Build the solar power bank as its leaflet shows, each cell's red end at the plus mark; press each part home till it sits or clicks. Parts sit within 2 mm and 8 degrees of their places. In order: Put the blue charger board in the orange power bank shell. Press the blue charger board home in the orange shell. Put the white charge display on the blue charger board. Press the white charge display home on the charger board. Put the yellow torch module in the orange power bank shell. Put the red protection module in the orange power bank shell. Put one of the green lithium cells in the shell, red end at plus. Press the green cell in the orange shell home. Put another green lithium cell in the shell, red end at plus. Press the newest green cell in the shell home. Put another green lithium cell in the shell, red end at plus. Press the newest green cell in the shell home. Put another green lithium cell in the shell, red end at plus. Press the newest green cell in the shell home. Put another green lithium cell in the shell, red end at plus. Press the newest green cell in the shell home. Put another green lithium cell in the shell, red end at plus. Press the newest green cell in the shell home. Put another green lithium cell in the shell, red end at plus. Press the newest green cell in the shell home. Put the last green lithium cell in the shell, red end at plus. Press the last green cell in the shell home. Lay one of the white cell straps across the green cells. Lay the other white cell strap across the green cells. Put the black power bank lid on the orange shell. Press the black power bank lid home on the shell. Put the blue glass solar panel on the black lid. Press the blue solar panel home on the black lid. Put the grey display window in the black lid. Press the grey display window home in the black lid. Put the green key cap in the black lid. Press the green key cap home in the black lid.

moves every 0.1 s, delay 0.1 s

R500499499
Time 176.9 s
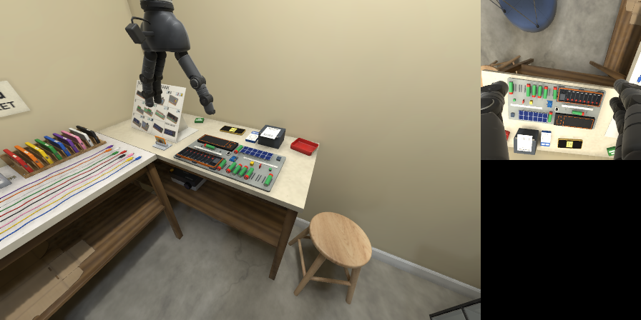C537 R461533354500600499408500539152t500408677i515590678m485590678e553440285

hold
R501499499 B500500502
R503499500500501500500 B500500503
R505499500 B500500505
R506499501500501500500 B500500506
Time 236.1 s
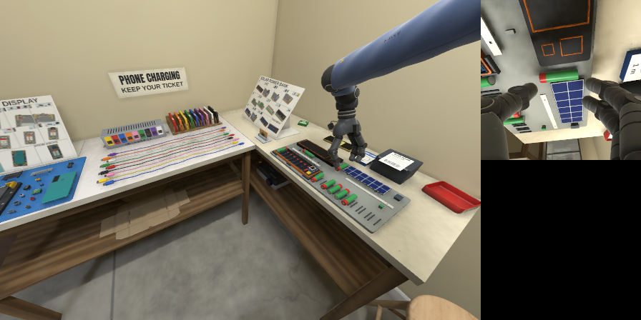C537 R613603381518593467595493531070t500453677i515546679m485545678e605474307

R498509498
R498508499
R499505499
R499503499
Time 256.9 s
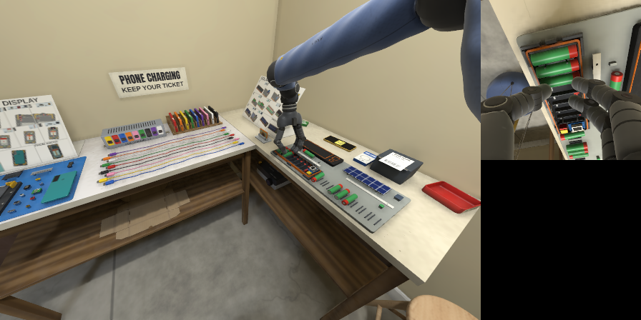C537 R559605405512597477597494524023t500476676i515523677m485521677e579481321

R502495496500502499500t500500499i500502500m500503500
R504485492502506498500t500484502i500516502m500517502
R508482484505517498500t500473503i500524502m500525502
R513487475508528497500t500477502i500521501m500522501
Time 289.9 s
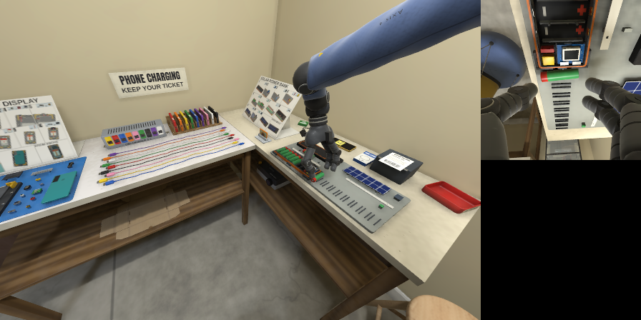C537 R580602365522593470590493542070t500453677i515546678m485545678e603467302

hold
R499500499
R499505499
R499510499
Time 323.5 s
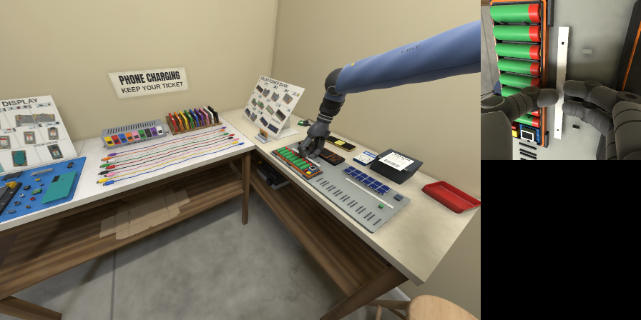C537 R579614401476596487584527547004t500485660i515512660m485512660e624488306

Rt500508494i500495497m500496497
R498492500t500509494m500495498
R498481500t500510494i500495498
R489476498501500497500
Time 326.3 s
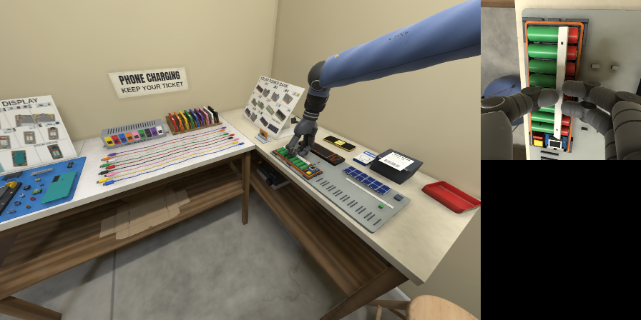C537 R567610400487599493587514547003t500485660i515511659m485511659e616482307

Rt500495500i500505500m500505500
Rt500496499
Rt500499499
Rt500500499m500501501
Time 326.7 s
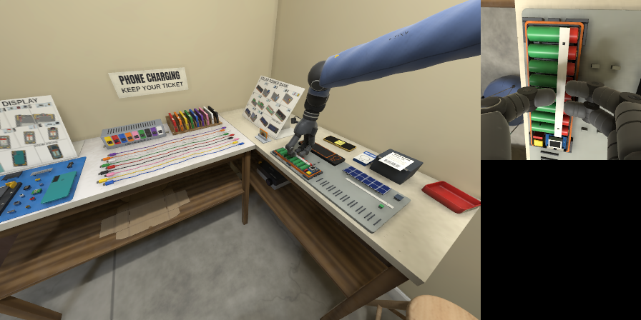C537 R567610400487599493587514547013t500481660i515516660m485516659e616482307

hold
hold
R505492494500503499500t500493499i500509500m500508500
R513485488499509498500t500484501i500517501m500517500
R525486477497521496500
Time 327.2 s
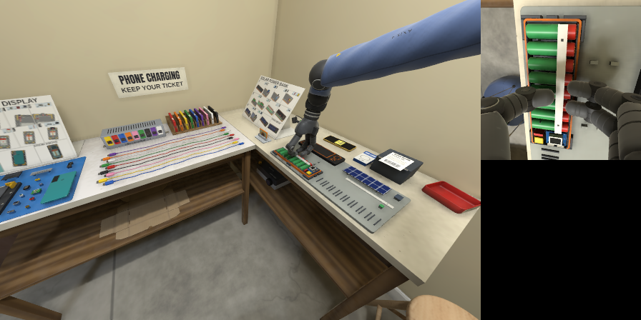C537 R570607398488599493590513542026t500475659i515523660m485523660e619480304

R535493468496531494500i500510500
R540497464496538493500
R540498464496541492500
R538499465496543491500t500500499i500501500e528503478
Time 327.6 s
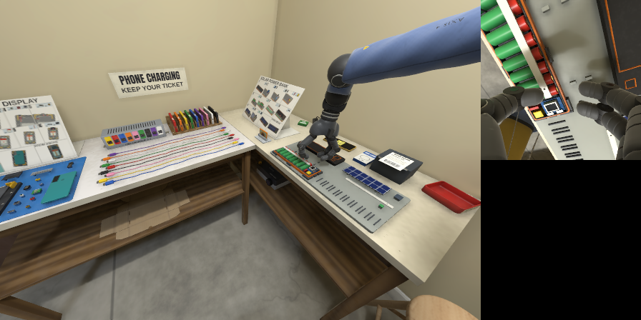C537 R586605384494600493599506492046t500465660i515533660m485534660e633480293

R536499466497543491500e526503478
R536498466498542491500t500500499e526504478
R537499466499541491500e526505477
R536501468499536492500e524506478
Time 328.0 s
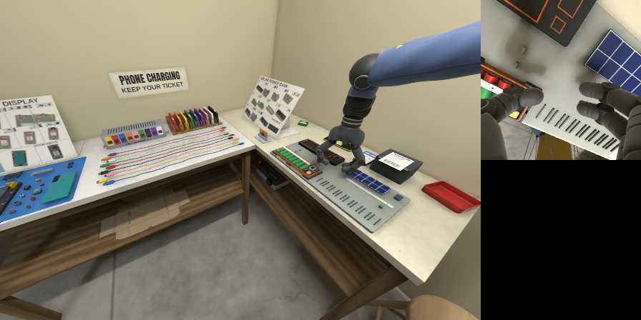C537 R602605370501600492576494435046t500465659i515533660m485534660e645481282

R531504472499529494500e521508481
R521509481500521495500e515509490
R511512489500513496500
R504509495499506498500
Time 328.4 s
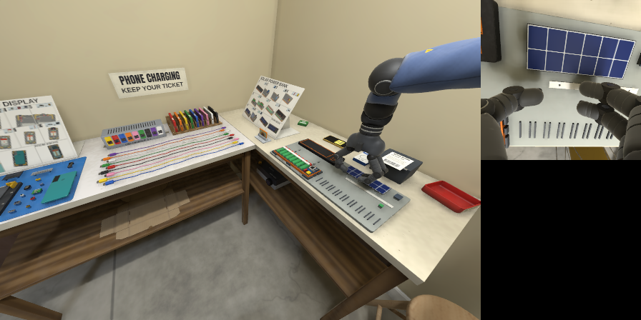C537 R611609361505599491550490414046t500465659i515533660m485534660e651484276

hold
hold
hold
hold
hold
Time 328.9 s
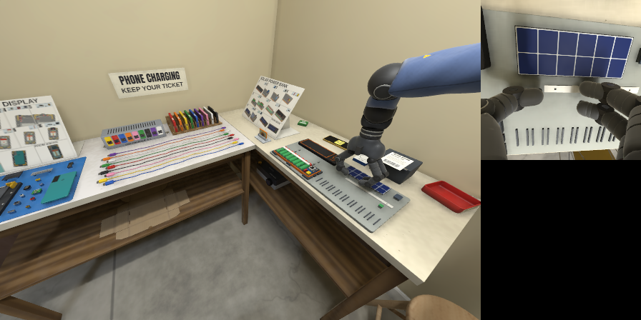C537 R612610361505599490549489414046t500465659i515533660m485534660e652484276

R499498501
hold
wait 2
R498501499
R498503499
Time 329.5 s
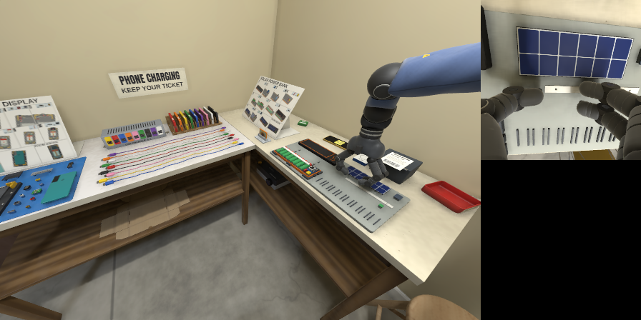C537 R612610361506599490549489414046t500465659i515533660m485534660e651485277

R499506499
R499507499
R499506499
R499503499
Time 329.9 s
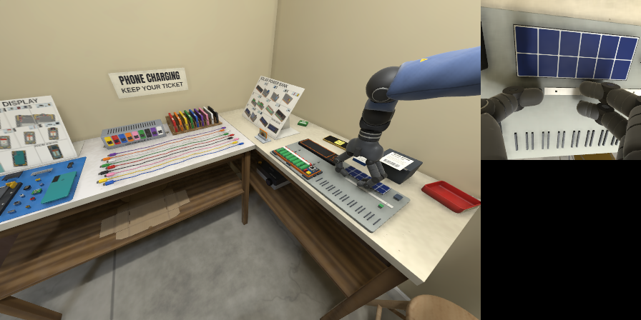C537 R612613361505599490549489414046t500465659i515533660m485534660e652486278

R499501499
R499500499
R501500495
R504499491
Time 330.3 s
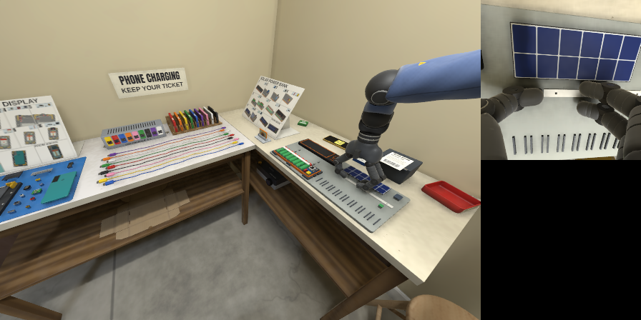C537 R612614361506599490549489414046t500465659i515533660m485534660e653487277

R506499487
R507499485
R507499485t500501500
R507499485
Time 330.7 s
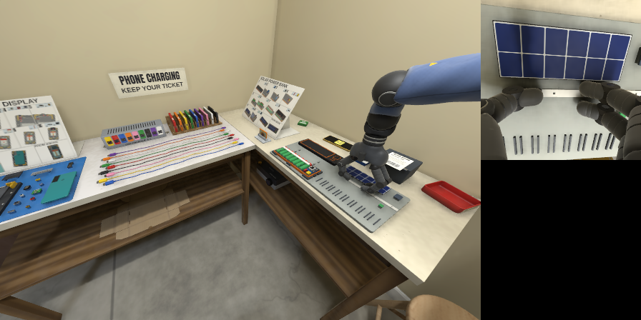C537 R615614355505599490549489414046t500465659i515533660m485534660e657487272

R506499487
R505499489e506500491
R503499493e503500495
Re501501499
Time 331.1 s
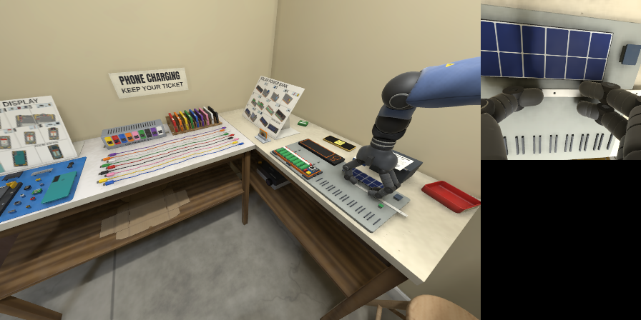C537 R618614350505599490549489414046t500465659i515533660m485534660e659487268

hold
hold
R500490497501503500500t500507500i500492500m500491500
R502482493501508499500t500510500i500488500m500488500
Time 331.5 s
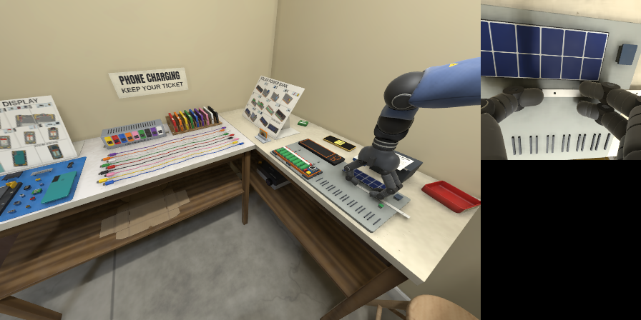C537 R618614350505599490549489413046t500465659i515533660m485534660e659486267

R507482486502520499500t500513500i500488500m500488500
R510489481503531499500t500510500i500488500m500488500e517505475
R512495478503539499500t500508500i500495500m500495500e521510472
R512497478503542499500t500506500i500495500m500495500e521513472
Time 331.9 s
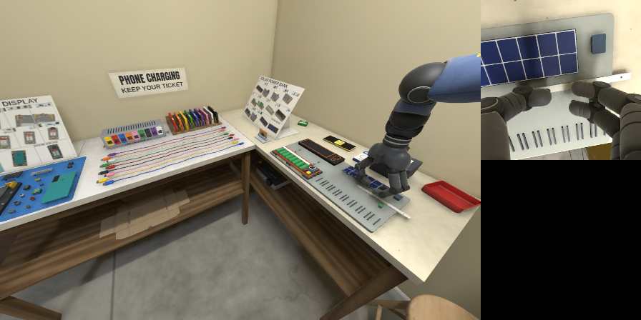C537 R621608344504600493517492402018t500479659i515519660m485519661e665487256

R511499478503543499500t500495499i500499499m500498499e521515472
R511499479503543499500t500498498i500495498m500495498e520515471
R510500479503542500500t500499500i500499500m500499500e519516472
R510501480502541500500t500504499i500498499m500498499e518516473
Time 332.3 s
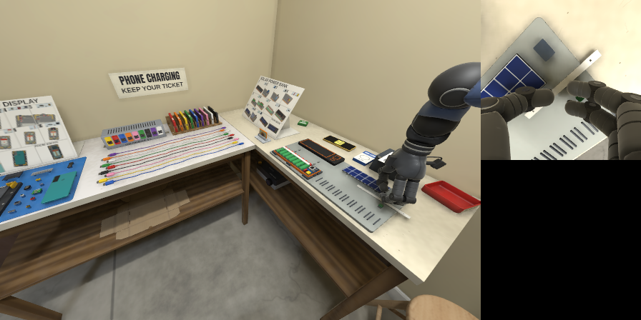C537 R626608335501600496456497410015t500478658i515516659m485515659e673492244

R509503481501536501500t500503501i500499501m500499501e516516476
R508506484501530501500t500502500i500499500m500499500e513516480
R505508490501522500500t500504498i500497499m500496499
R502509495500516500500t500501500i500499500m500499500
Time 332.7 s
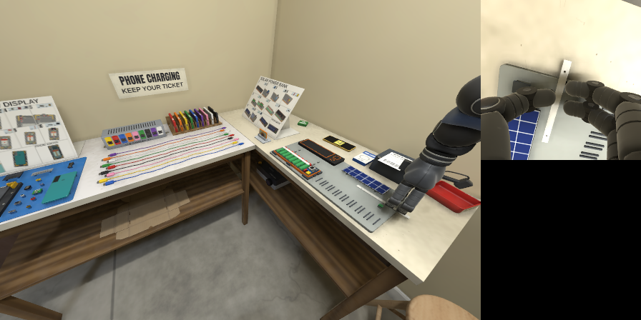C537 R630611328499600498419498441010t500482658i515515659m485514660e679498235

R500505498500508500500t500504499i500497499m500497499
Rt500500501i500500501m500501500
R499498499500500500500i500501501m500502501
Rm500502501
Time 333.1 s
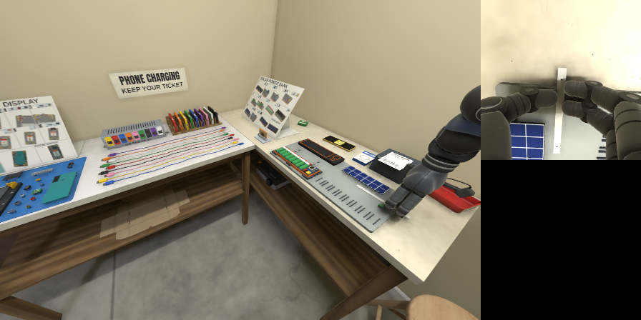C537 R631613328499600499413498450006t500485657i515513659m485512659e679500235

Rt500500501
R499501499
R499503498
R500503498
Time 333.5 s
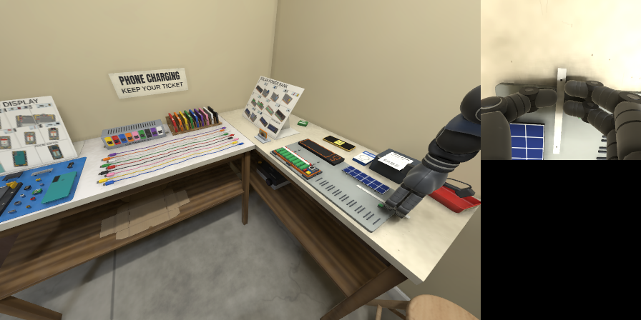C537 R631613327498600498413498450007t500484658i515514660m485514660e680500235

R499502499
R499502499
Rt500504500i500496500m500496500
Rt500505500i500495500m500495500
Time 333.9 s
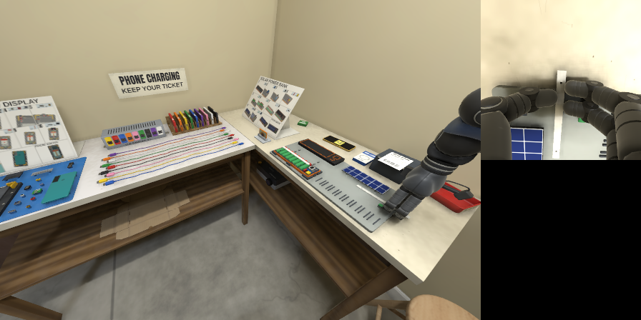C537 R631615327499600498413498450007t500484658i515514660m485514660e680501235

Rt500505500m500495500
Rt500502499i500499499m500499499
Rt500505496i500496497m500496497
Rt500508494i500494495m500494495
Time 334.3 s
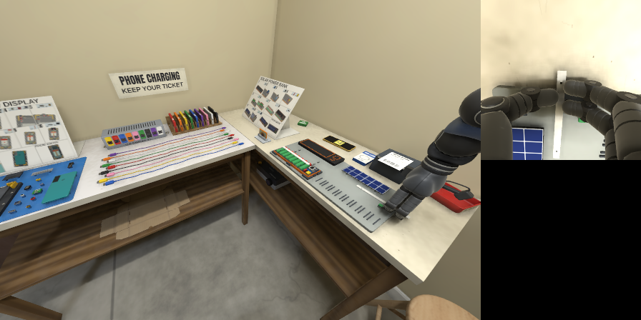C537 R631615327499600498413498450005t500486659i515513661m485513661e680501235

R498498500i500493496m500493496
R498489500t500509495m500492496
R495479503
R483475514e490485512
